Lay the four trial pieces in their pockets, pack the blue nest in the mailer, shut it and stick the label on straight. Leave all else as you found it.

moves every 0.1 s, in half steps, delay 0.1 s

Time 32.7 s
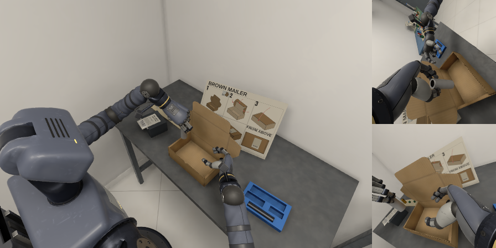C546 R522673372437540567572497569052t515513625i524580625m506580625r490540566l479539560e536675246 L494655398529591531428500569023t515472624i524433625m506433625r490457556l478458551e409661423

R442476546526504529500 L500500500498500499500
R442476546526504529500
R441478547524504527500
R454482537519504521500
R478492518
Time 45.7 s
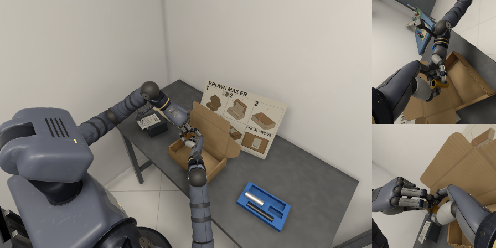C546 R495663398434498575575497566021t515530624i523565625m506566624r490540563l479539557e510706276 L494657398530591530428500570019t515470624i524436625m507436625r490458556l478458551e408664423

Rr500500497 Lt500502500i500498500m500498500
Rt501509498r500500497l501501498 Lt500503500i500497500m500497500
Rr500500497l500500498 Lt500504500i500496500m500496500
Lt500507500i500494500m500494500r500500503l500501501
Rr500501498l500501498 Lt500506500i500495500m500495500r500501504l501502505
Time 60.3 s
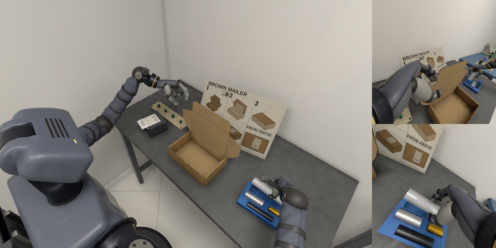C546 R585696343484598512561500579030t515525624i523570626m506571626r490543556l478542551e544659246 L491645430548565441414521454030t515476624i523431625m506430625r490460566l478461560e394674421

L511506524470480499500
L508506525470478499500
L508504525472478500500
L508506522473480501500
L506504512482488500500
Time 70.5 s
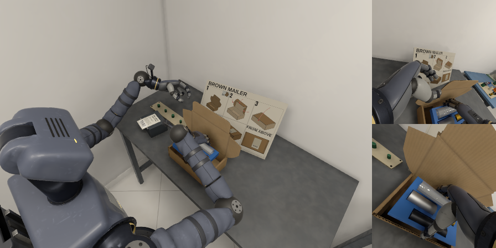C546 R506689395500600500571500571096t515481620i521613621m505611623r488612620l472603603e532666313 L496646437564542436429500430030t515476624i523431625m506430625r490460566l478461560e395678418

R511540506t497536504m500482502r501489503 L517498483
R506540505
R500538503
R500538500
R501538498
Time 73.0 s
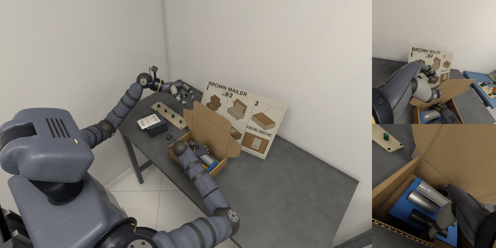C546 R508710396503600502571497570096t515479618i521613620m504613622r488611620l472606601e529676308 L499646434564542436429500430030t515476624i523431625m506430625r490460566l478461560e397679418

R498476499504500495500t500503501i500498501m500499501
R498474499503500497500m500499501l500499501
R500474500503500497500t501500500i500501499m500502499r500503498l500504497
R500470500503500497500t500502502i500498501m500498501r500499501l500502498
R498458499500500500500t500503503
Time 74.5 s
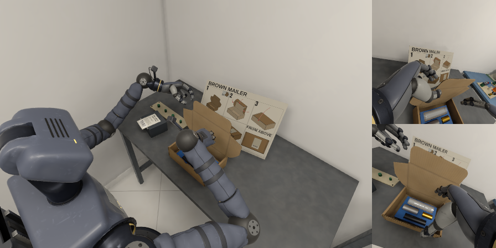C546 R509663381483595527575495566096t515485622i521609622m504609624r488610620l472604602e540662299 L499646433564542435429500430030t515476624i523431625m506430625r490460566l478461560e397679418

R587454457527504524500
R595462459525506526500
R600472463527506524500l500503498e498528408
R598486471525504523500e490534417
R594504479525504523500
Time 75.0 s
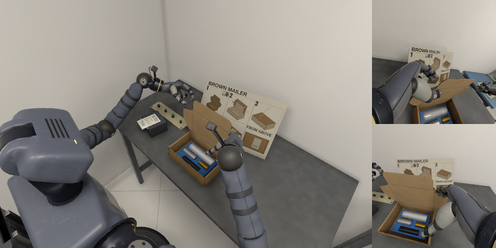C546 R530652372467581548578496562096t515485622i521609622m504609624r488610620l472605601e544666273 L499646433564542436429500430030t515476624i523431625m506430625r490460566l478461560e397679418

R587528491527506524500l499503498
R583552503528506523500
R578572515528506523500
R570578518524506522500
R541552513514504514500
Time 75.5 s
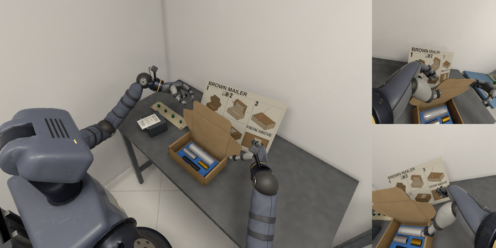C546 R555663371453555569582499558096t515484622i521609622m504609624r488610620l472608600e538678259 L499646433564542436429500430030t515476624i523431625m506430625r490460566l478461560e397679418

R513518506
hold
hold
hold
hold
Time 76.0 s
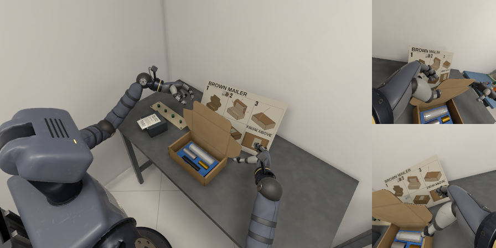C546 R558667373451550571582500557096t515484622i521609622m504609624r488610620l472608600e535682259 L499646433564542436429500430030t515476624i523431625m506430625r490460566l478461560e397679418

hold
R498500499t500501500i501499501r500491502l499500500
Rt500502501i502498501m501499500r500460497l501480507
Rt500504502i502497502m502498501r501435472l505446499
Rt500502501m502497501r502447451l507436472
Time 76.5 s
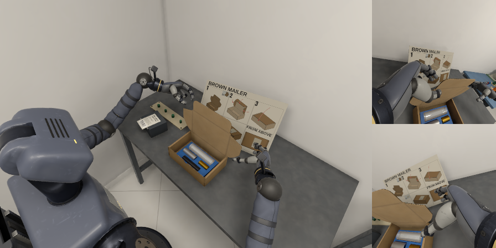C546 R558667373451550571582500557096t515486622i523608623m505609624r488580620l472593607e535682258 L499646433564542436429500430030t515476624i523431625m506430625r490460566l478461560e397679418

Rr501476453l506458455
Rl502487464
Rl500500483
Rl500501496
Rl501500498
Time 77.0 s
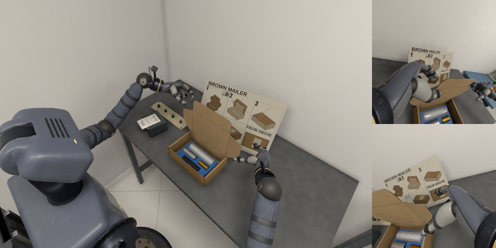C546 R558667373451550571582500557096t515487623i523604625m506606625r490540567l479539560e535682258 L499646433564542436429500430030t515476624i523431625m506430625r490460566l478461560e397679418

Rl501500499
hold
R501500498 L503500500
R507500498 L508500499 B498500503
R511500499500502500500 L514500501 B495500507
R514498499 L520500504500502497500 B493500511
R518498497500504500500 L526498503500504497500 B491500514
R526498494500506500500 L536498504500504500500 B489500517
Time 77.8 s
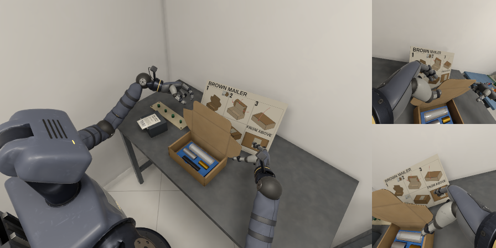C546 R558667374450550571582500558096t515487623i523604625m506606625r490540567l479539560e535682260 L498646434565542436430500429030t515476624i523431625m506430625r490460566l478461560e396678416

R532498491500506500500 L543500503500504500500 B487500518
R535498485501506499500 L548500500500506500500 B486500519
R536500482501508499500 L554500498500508500500 B486500520
R538500481500508500500 L555498497500508500500 B487500520
R538500481500508500500 L555500498500506500500 B487500519
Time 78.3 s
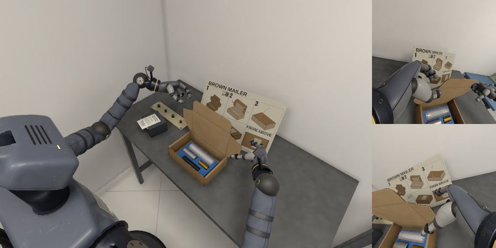C546 R556667376450550570581499559096t515487623i523604625m506606625r490540567l479539560e533681262 L495646436566542437431500428030t515476624i523431625m506430625r490460566l478461560e394674410

R535500479500508500500 L552500499500506500500 B488500518
R532500478500508500500 L547500494501506501500 B491500515
R528500477500506500500 L540498490501506501500 B493500512
R522502480500504500500 L536500492500504500500 B495500508
R517500480500504500500 L527502491500504500500 B498500504
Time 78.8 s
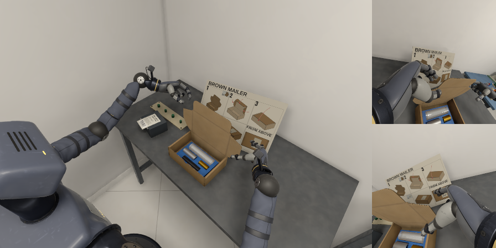C546 R557667375450550571581499558096t515487623i523604625m506606625r490540567l479539560e532680261 L496646435565542437430500428030t515476624i523431625m506430625r490460566l478461560e395668404

R511500482500504500500 L520500490
R509500486 L515500492500502500500
R505500490 L509500495
R502500496500502500500
R499500499 L499500499
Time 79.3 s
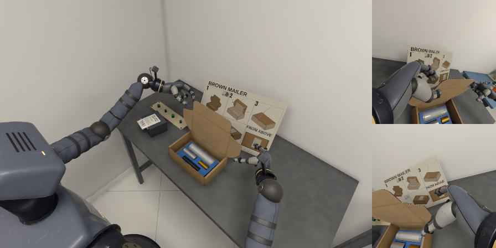C546 R559667372452550572583499556096t515487623i523604625m506606625r490540567l479539560e531679257 L500646433564542435429500430030t515476624i523431625m506430625r490460566l478461560e398667403

L500500500
R501500499
L501500499
hold
hold
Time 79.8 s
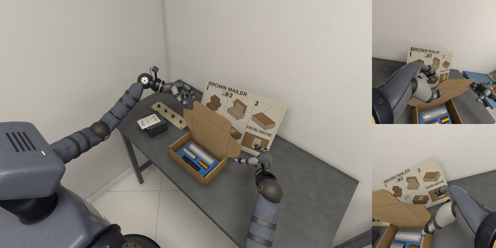C546 R559667371452550572583499556096t515487623i523604625m506606625r490540567l479539560e531679257 L500646433564542435429500430030t515476624i523431625m506430625r490460566l478461560e398667403

L499500501
hold
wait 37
R498502507500498500500t500509502i500496501m500495501 L513498488t500496500i500504500m500504500
R498504515499496501500t500517501i500488500m500487500 L528500475t500494499i500503499m500503499
Rt500515501i500490500m500488500 L536500468t502481495i499509498m500509497r500500498l501500498
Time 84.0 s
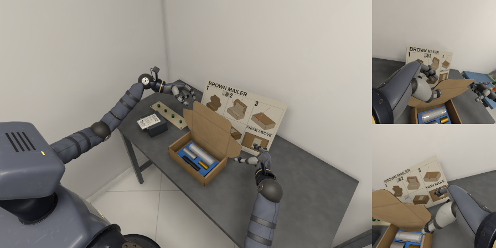C546 R559667372451550571582499557094t515493624i523600626m506603626r490540567l479539560e531679257 L502646431564542435429500430026t515474624i523433625m506433625r490460566l478461560e399667402

R500500503t500511500i501493499m500489500 L533502471500498500500t500497500i500502500m500502500r500500499l501500500
Rt500512500i501491499m500488500 L518500481t501488496i500507498m500507498r500500498l500500499
Rt500513500i500489500m500488500 L505498493t499507502i501498501m500498501r500500501l500500501
Rt500511500i500488500m500488500 Lt499507502m500498501
Rt500510500i500488500m500488500 Lt499505503i500499502m500501502
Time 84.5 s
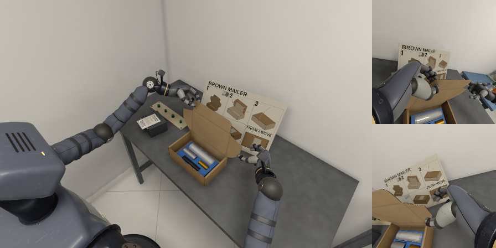C546 R559668373451550571582500557053t515515625i524583625m506582625r490540567l479539560e532679259 L507646426564542436429500429012t516465623i523438624m506438624r490460565l479461559e402668400

Rt500508500i500488500m500489500 Lt500498501i500503501
R500500500t501509498i499495499m500495498r501500498l500500499 Lt500495500i500505500m500504500
Rt500501500i500497500m500497500r501500500 Lt500495500i500506500m500505500
Rt500506498i500495499m500496499r500500499 Lt500495500i500506500m500505500
Rt501519495i499488498m500489498r500500498l500501498 Lt500496500i500506500m500505500
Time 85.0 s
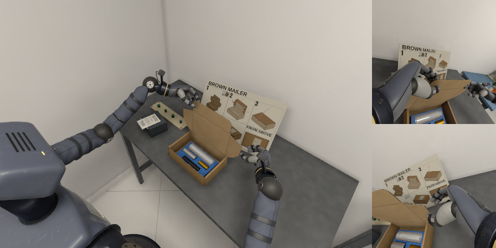C546 R559668373451550571582500557030t515525624i524570625m506570625r490540566l479539559e532679259 L507646426564542436429500429006t515464624i524442626m506442625r490460566l479461560e402668400

Rt500504500i500498500m500498500r499500500l500501500 Lt500496500i500506499m500505500
Rt499492502i500504501m500504501r500500501l500500501 Li500504499m500505500
Rm500506502 Lt502484494i498508497m499506496r500500499l500500499
Lt504468484i496515493m499513492r500500497l500500497
L499500499501500499500t506458474i494521489m498518487l501500497
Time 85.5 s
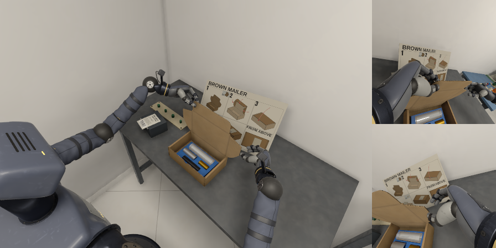C546 R559668373451550571582500557028t515526624i523568625m506569625r490540566l478539559e532679259 L507646426564542436429500429000t515460624i524447626m506447625r490460565l479461559e402668400

L497500497513500491500t506461475r500500497e486510502
L496500496525500483500t506460475i493522489m496520488r500500497l501499498
L495502494530502479500m497519488l501500498
L495504494529502479500i493523488r500500497l500500498
L496504496530502479500m498518489l500500498
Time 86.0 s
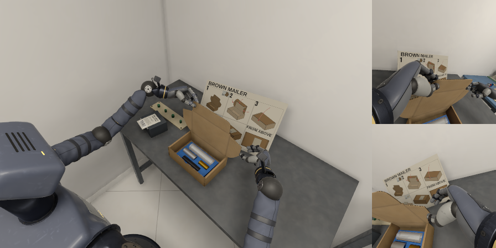C546 R559668373451550571582500557030t514524624i523569625m506569625r490540566l478539559e532679259 L507646425569544443430521431000t517459624i525446626m507448624r490460561l479461555e399672400

L496506496530502479500i493524487r500499497l500500498e482524492
L496506496531502478500
L496508496532504479500t503460475i493526487m499515490l500499498
L499510496531504480500
L499510496531504480500i493528486m499514491r499499499
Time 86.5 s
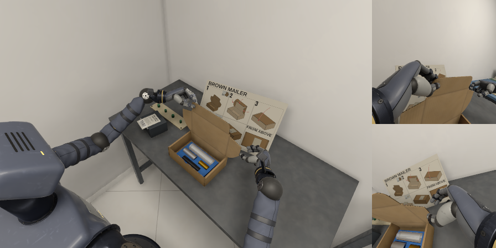C546 R559668373451550571582500557030t514524624i523569625m506569625r490540566l478539559e531679259 L506647425577544453436550442000t519458624i524445627m506451624r490459558l479460552e395679397

L499510496530506479500t500462476i492529485l500499499e495520488
L499512496530506479500e493514493
L500514494532504479500m499511493r500499499e502516487
L500514494532504479500e513520478
L500516494531506480500t496462476i491530484m499509494r500498499
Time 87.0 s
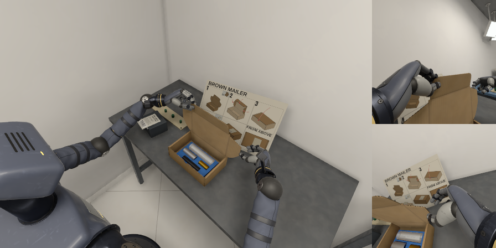C546 R558667373451550571582500557030t514524624i523569625m506569625r490540566l478539559e532679259 L504647424585539463449578463000t522458623i525443627m506454622r490458556l478459551e395684394

L499520493531508480500i491531484m499508495
L498526491532508479500t494462477m499507496
L496534490531508480500m499506497
L494544487531506483500
L495554486531508483500t492464477
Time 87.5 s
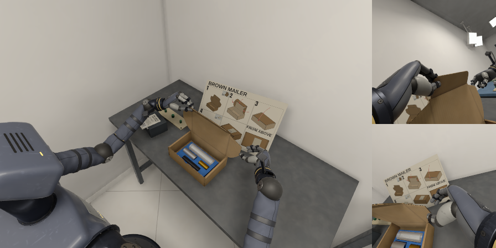C546 R558667373451550571582500557030t514524624i523569625m506569625r490540566l478539559e532679259 L502650422590530468465593489000t523456623i525442627m508452623r490457556l478459551e399688388

L499564490529510485500t491465478m497510494
L504566496529510485500m496514492
L506560497529510485500i491529485m496518490
L501550499526510484500t499471485i494520491m497515493
L501536499517506492500t501488496i499505498m500506498
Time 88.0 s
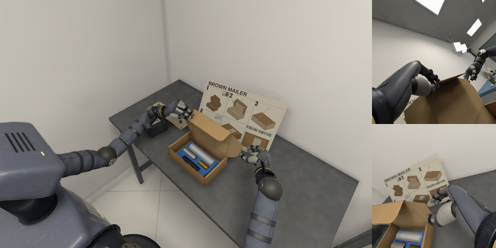C546 R559668373451550571582500557030t514524624i523569625m506569625r490540566l478539559e532679259 L501661420592523469481597515000t516459624i524447626m507445626r490457556l478459551e404689384

L503524503506504500500t506499500i501496501m504502500
L503516503t507500500i501494501m505501499
Lt505502499i500495500m501501498
Lt502503500i500496500m501500498
Lt499508500i499491499m500497497r500502504l500500503
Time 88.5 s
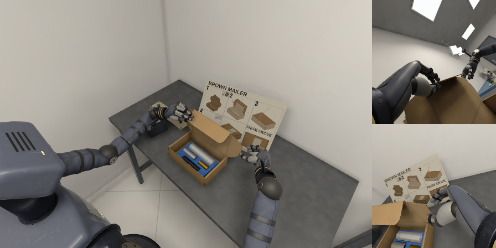C546 R559668373451550571582500557030t514524624i523569625m506569625r490540566l478539559e532679259 L501664420592521468486596522005t519461624i526442626m508439627r490457556l478459551e406688385

L501506499500500503500t497506501i499494499m499498498r500501503l500501503
L503506500t497505500i498497499m499500498r500502506l501502506
Li498500499m498503499r500500504l500501504
L499504501t499501500i498502499m498505499r500500504l500500503
L481498515493498507500r500500502l500500502
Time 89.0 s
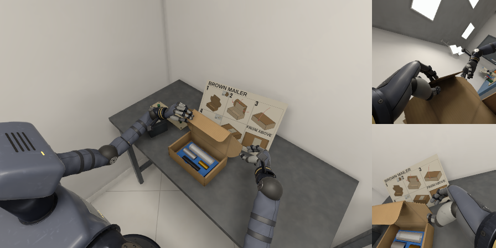C546 R559668373451550571582500557030t514524624i523569625m506569625r490540566l478539559e532679259 L501664420592521468486596523019t516468624i523434625m507434625r490458562l478460557e405688385

L461490532484496512500t499506500i500496499m499499498r500500502
L455484537478494514500t499507500i500495500m500498498l501500501
L461480535476494516500i500495500m500498498r500501501l501500501
L477476528475492517500i500498500m501498500r500501501
L489470523473492518500i501500500m501499501e469498517
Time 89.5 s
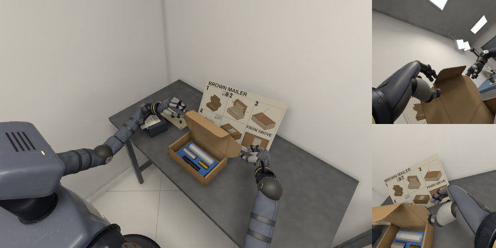C546 R559668373451550571582500557030t514524624i523569625m506569625r490540566l478539559e532679259 L492661428591527468474596506029t515475624i523429625m506432624r490459565l479461559e398690387

L492468521472492520500i501501501r500501501
L492466524472490520500m500500501
L493468522471490518500i500501500
L495470521471490518500i500501500
L495476521472490520500
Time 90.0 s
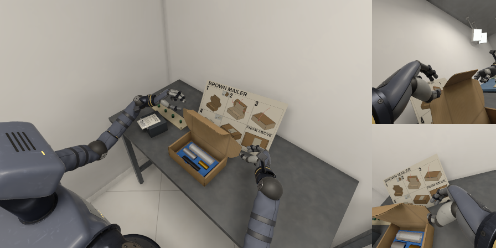C546 R559668373451550571582500557030t514524624i523569625m506569625r490540566l478539559e532679259 L490653434588535468457588478030t515475624i524430625m506431625r490460566l479461559e391688392

L495480521472490520500
L495486518472492520500
L496494517472492520500
L496500517471490518500
L495506515471490518500
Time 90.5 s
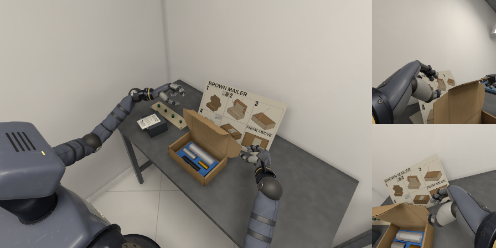C546 R559668373451550571582500557030t514524624i523569625m506569625r490540566l478539559e532679259 L489649439583542465445569454030t515475624i524431626m506431625r490460566l479461559e384682398

L496512514472490520500
L498516513472490520500e476476519
L498524510472492520500
L498528510472492520500
L500534508472490520500
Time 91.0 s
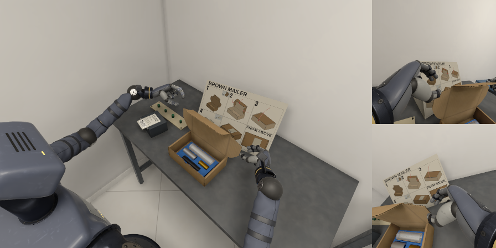C546 R559668373451550571582500557030t514524624i523569625m506569625r490540566l478539559e532679259 L488654442578547459439543433030t515475624i524431626m506431625r490460566l479461559e378677402

L498534507472490520500
L498536507472492520500
L500536508472492520500
L500538508472490520500
L497534508473490518500
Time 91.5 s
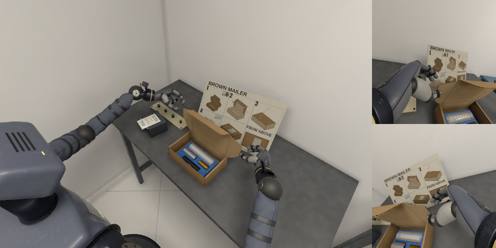C546 R559668373451550571582500557030t514524624i523569625m506569625r490540566l478539559e532679259 L488664444573549453441512421030t515475624i524431626m506431625r490460566l479461559e377674404

L498522504484496512500
hold
hold
hold
R485500516t501505500i500496500m500495500 L516498485t500498500i500502500
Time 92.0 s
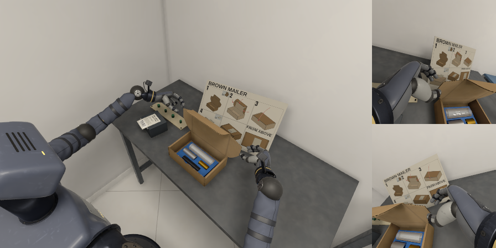C546 R559668373451550571582500557030t514524624i523569625m506569625r490540566l478539559e532679259 L488668445571550450443500418030t515475624i524431626m506431625r490460566l479461559e378673405

R471500531 L533500471500498500500t501491498i499505499m500504499r500500499
R465500539t501503500i500499500m500498500 L540500464t500497500i500504500m500503500r500499500
R467500535503500500500t501511497i500495499m500495498r500500498l501500498 L536500468t500494499i500504499m500503499
R479500521t500503499i500498499m500498499r500499500l501500500 L523498477t501486496i499508498m500507498r500500498l500500498
Rt500508498i500495499m500495498r500500498l500500499 Lt500499500i500502500m500501500r500501500l500501500
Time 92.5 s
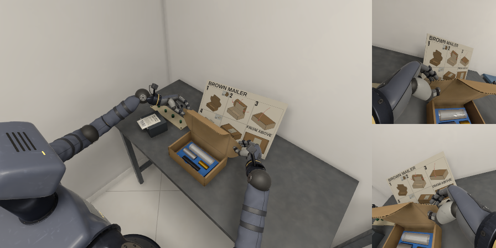C546 R552668381450550571582500557019t516531624i523565625m506564625r490540565l479539559e531681265 L495668438571550451443500418020t515470624i524435625m506434625r490459566l479461559e382674404

Rt499494502i500503501m500502501r500500501l500500501 Lt501494498i500504499m500504499r500500498l500500499
Rt500501500i500500501m500499500r500501500l500501500 L499500501t500505502i501497501m500498501r500500501l500500501
Rt500498502m500499502r500500501l500500501 Lt500495499i500502500m500503500r500499499l500500499
Rt500502501i500496500m500497501r500500501 Lt499502502i500501501m500502501r500500502l500500501
Rt500502501i500495500m500496500 Lt499500502i500503501m500503501r500500501
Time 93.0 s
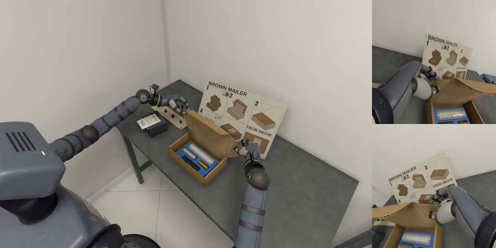C546 R552668382450549571582499557014t515533624i523563625m506561625r490540565l478539559e530681265 L496668437571550451443500418008t516462622i524440625m506438624r490460565l478461558e382674404

Rt500505500i500495500m500494500 Lt500501502i500503501m500503501
Rt500505500i500495500m500495500 Lt500497500i500505500m500504500
Rt500505500i500495500m500495500 Lt500495500i500506500m500505500
Rt500505500i500495500m500495500 Lt500495500i500506500m500505500
Rt500500499i500495500m500499500 Lt500496500m500505500
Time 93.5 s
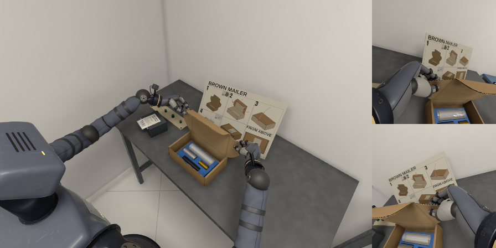C546 R552668382450549571582499557002t515538625i523555626m506555626r490540566l478539559e530681265 L496668437571550451443500418001t515461625i524445626m506444625r490460566l478461559e382674404

Rt501511496i499496498m500495497r500500499l501500499 Lt501492497i499505498m500503498
Rt502522491i498492496m499490494r500500497l501500497 Lt502481491i497509495m499507495r500500497l501500498
Rt503529486i497489494m499487492 Lt504472486i496513493m499511493
R499500499499502499500t503527487r500500497l501500497 L499500499500498500500r500500497l501499497
R493500495499516499500t503527487m498486492r500500497 L493500495500484503500t504475488i497515494m499512494r500500497
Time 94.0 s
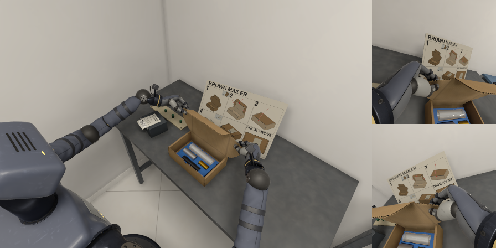C546 R551668382450550571582499557000t515541624i523553625m507554625r490540563l479539557e530681265 L496668437571550451443500418000t515458623i522447625m507445625r490460563l479461557e382674404

R486500491499528501500t503526488i498488494r500500497l501500498 L489502488500472503500r500500497l500500498
R482500489500534500500r500500497l500500498 L488502484500466500500r500500497l500500498
R484502491500536500500 L491502484500464500500
R483502493500536500500i496489496m499485492r500501497l500501498 L494502484500464500500t504475488m498513493r500499497l500499498
R483502496500536500500 L495502483500466500500e504526483
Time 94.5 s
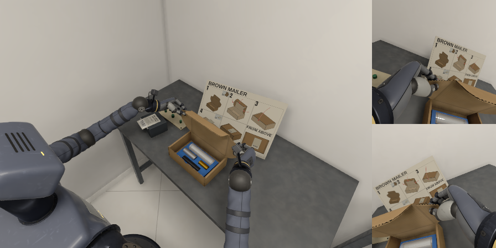C546 R549668379472550582594499533000t515541624i525552624m506555626r491540559l479539554e527686264 L494668434582551472468500405000t514458623i521448626m507445625r490460559l479460554e378678402

R480500496501536501500 L495502480500466500500
R476500497500536503500t505525488i498488494m497483490r499501499l500501499 L497502479500464500500r499499498l500499498
R473500500499534501500 L500502476497464500500
R470500503500534500500 L503502470497466500500
R464500508500534500500i497489495m498481489r500501499l500501499e470518556 L508502466500466500500m501515492r500498499
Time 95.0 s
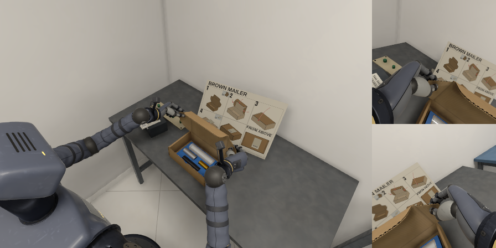C546 R545668378500550587600500500000t514542623i524552625m507556626r490542557l479541552e520694272 L492667431587550501501500400000t512458623i521447626m504444626r490458556l478458551e382686396

R460500512500534500500 L512502462500468500500
R456500520500528500500 L519502459499472501500e557508476
R458500525499522501500t504519492i497490496m500488494 L525500456499476501500t503482492i499513494m499510495e552496486
R469500525499514501500t501507498i499496499m501497499 L526500466500486500500t500493498i500505498m499502499e539492492
R479500521500506500500t498501499i500500499m500503501 L521502479500494500500t498500500i500501500m500498501r500501500
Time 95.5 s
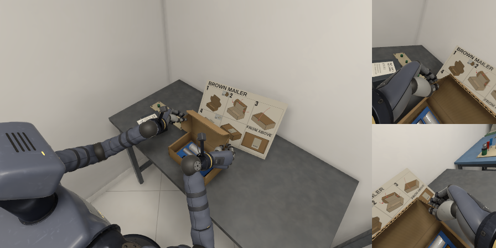C546 R537668380524550583596500472000t516540624i525555625m504552624r490542556l478542551e511698287 L495667423583550525528500404000t515459624i521445626m505446624r490457555l478458551e394689390

R482502519500502500500t498500499i500500499m500505501 L518502481499498501500t498501500i499500500m500496501
R481504515t498498499i500500499m500505500 L514506482t498502499i499500499m500496500
R477512499501494499500i499499499m500504500 L500514479501506499500t499502499m500497499
R470522484503490495500t499499500m500502500 L483524469504508496500m500498500
R463530474505490493500i499496498 L472530463506508495500m500501500
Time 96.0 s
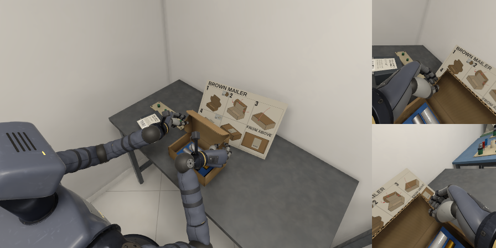C546 R533669381526548584595499470008t515537624i526562626m505559625r490542556l478542551e508699291 L496668419584548527530501405008t514462623i520438627m505441625r490458556l478458551e397690388

R463536471506492492500t499500500i499494498e491522439 L471536464506508495500t499501500i499505498m500501500e447530489
R468542473506496492500e489520437 L473542467507506493500i499506498e447528486
R470546476506496492500t499501499i498492498 L476546470507504493500i500507498
R473550476506498492500i498492498 L476548473507502493500
R476550476507498493500 L476550476507502493500i500503499
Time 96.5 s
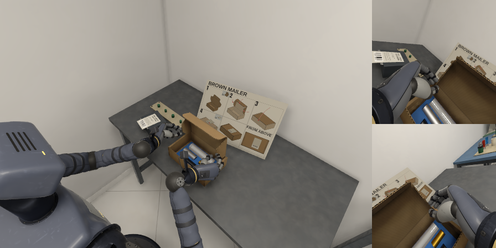C546 R525678373527540588596494474006t514537623i525557624m505559625r490542556l478542551e505705275 L488678410588540527527506404006t513463623i520443625m505442625r490458556l478458551e384698384

R481550479507498493500t501499501i500501501m501500500r500498503l501498502 L478552482507500493500t501501500i502497500r500500503l500501501
R487550482505500493500t501498501i500504501r500498506l500498505e487506450 L482550486507500493500t501501501r500501503l501502505e459516481
R493534490t501498501m501500500r500500505l500499504 L491532492t501502501i503497501m501499501r500502507l500501504
R497512497501500499500r500500503l500499502 Lt501501501r500500504l501502504
Rr500500502l500500502 Lt501501500i501500500r500500503l501502503
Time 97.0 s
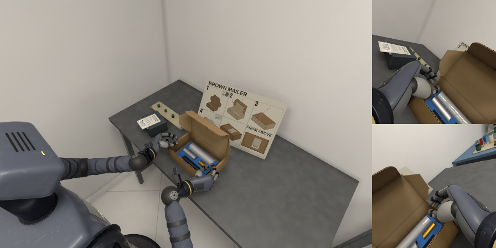C546 R521689369529534589596490473008t515535624i524558625m506559625r490541562l478540555e500708262 L483689407590534528527510404009t514465624i523441626m506441625r490460561l478460555e373703378

Rt500499500i499501501r500500502 Lr500500502l501501503
R501492501500496500500t500495500i499505501m500504500r500500502 L499492501500502500500t500504500i500497500m500497500r500500502
R507456502496484498500t500487500i500513500m500512500r500500502l501500502 L501458507501516504500t500512500i500488500m500488500r500500502
R514418504492472497500t500485500i500515500m500515500r500500502e570458497 L504420513504530507500t500515500i500485500m500485500r500500502l500500501e487452563
R515402505492464497500e588440499 L505400517504536507500e484432578
